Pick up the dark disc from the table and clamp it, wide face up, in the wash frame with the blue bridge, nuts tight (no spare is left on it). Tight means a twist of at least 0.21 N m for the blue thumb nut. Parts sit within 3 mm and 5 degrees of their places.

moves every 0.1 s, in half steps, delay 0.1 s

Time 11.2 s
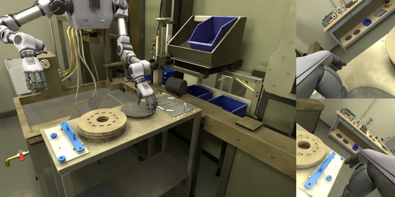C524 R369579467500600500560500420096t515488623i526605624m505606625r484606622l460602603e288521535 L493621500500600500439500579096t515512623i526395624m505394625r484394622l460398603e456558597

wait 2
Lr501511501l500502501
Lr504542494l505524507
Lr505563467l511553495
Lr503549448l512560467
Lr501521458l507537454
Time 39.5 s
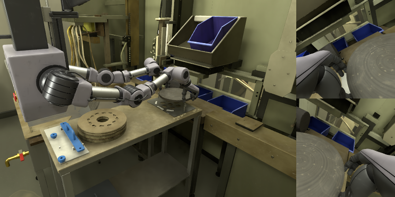C524 R561620526496599511587498549049t512515624i523579626m505579625r489540566l473537559e477590463 L527621571510599493431502428049t512485624i523421625m505421625r489460566l473462559e435585516

R454516543 L492514488
R464526536 L502522481
R474530532 L513528477
R480530528 L521526474
R482522529 L521522474
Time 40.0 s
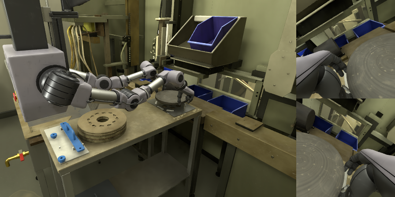C524 R556628529496599511587498549049t512515624i523579625m505579625r489540566l473537559e473595463 L521628573509599493431501428049t512485624i523421625m505421625r489460566l473462559e432592516

R482510529t516505500 L523508475i499507499
hold
L523488475i499508499
Lt516495499
hold
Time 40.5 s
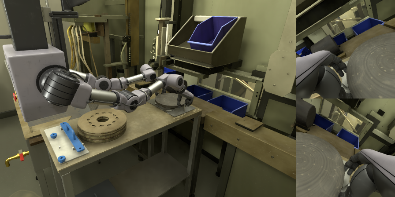C524 R556631529496599511587498549049t512515624i523579625m505579625r489540566l473537559e473595463 L521632573509599493431501428049t512485624i523421625m505421625r489460566l473462559e432593516

R482494529 L523492475
R483504527 L521500474
R481512527 L521510474
R479516526t516505500 L520514472
R481514527 L519510473
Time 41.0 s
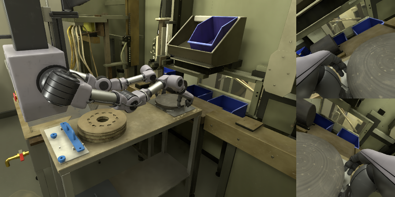C524 R555634528496599511587498549049t512515624i523579625m505579625r489540566l473537559e473597462 L521635573509599493430501428049t513485624i523421625m505421625r489460566l473462559e431594516

R482510529 L521508474
R482508529 L521506474
R481506527 L521504474
R479506526
Rt516507499 Lt516493500
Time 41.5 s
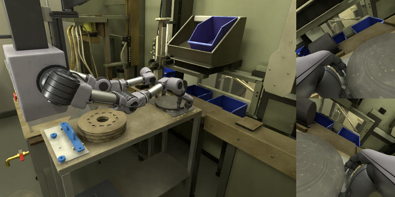C524 R556636529496599511587498549049t512514624i523578625m505579625r489540566l473537559e473597462 L521637573510599493430502428050t512487624i523422625m505421625r489460566l473462559e431595516

Lt516492500
R480506524 L516504474
R491506509 L506504487t516491500
R503502495i500496499 L494500504i500505499
R510488483 L487486514
R516466481t505505500i500500501m500499500 L485464522t505494500i500503500m500502500
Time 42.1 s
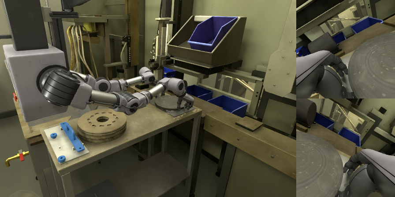C524 R556636526494599512587499550045t522517624i523574624m505579625r489540566l473537559e474598460 L519636574511599491429501429044t522483625i523427624m505421625r489460566l473462559e430596517

R515426487501498498500t500502500i500503501 L487428523t495496500i500502501m500505500
R509402491499494497500t495500500 L485406524502498501500t491496500i500502501
R501414483496484498500t493497500i500502500 L464422540503498503500t493497500m500505500
R499440473493474497500 L441450565506498507500m500505500
R497458468492468494500t496497500 L427472581507498510500t499494499i500503500m500503500
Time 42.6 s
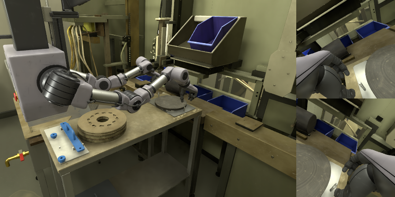C524 R559617521496599510580498559045t517517624i523577625m505578625r489540566l473537559e478595459 L511618585509599494430502428033t515477625i523429625m505428625r489460566l473462559e428595523

R497464468492466494500 L426480583505498509500t501484496i499508498m500507498r500500498l500500498
R500466467491464496500 L426482585505498509500t500501500i500499500m500501500r500499500l500500501
R501468470491466496500 L429484582507498510500i500497501l500500501
R502472472492472494500 L439486571506498507500r500500501l500500501
R498480479493478497500 L453488553505500504500i500499500
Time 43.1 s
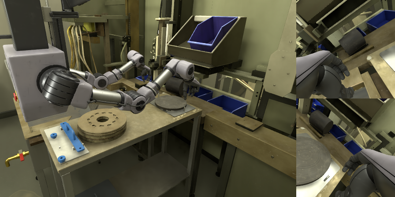C524 R558608513500600502559499581047t515516624i523577625m505578625r489540566l473537559e482593455 L492614606502600499432501427030t515476624i523430626m505430625r489460566l473462560e421595535

R500488487496488498500 L471494529503500503500
R500496496500496500500 L491498509
R501500498 L500500500
hold
hold
